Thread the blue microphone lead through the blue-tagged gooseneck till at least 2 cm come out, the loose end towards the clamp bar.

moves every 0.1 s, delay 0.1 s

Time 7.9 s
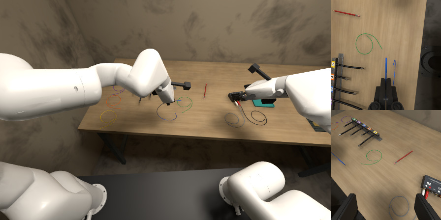C551 R583609363457571556580500561089e609578224 L503621363528593525511522403001e418548268

R497502512 L472503504496480497500
R494505524 L472504505496480496500
R490509538 L472506506496479496500
R485512545 L472508506497480497500
R480515548 L474510507497480497500
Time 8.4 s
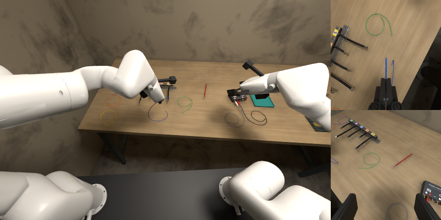C551 R580611374457571556579500561089e612571232 L490623365526593528541515410001e415548264

R477516547 L475513508496479496500
R473518544 L478516508495479497500
R470519542 L480519509494480498500
R466521538 L485522510494481499500
R464522535 L489523510493480500500
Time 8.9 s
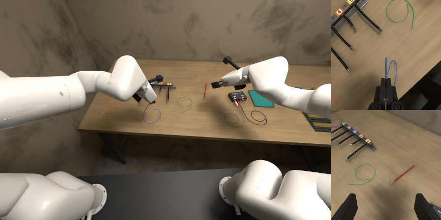C551 R566621397457571555579501561089e610555265 L479631370520594528572505431001e416548264

R461523531 L494525510492480501500
R461523529 L496525511492481501500
R458524526 L497525512493481500500
R457524523 L497525512493480500500
R456524520 L499524513494480501500
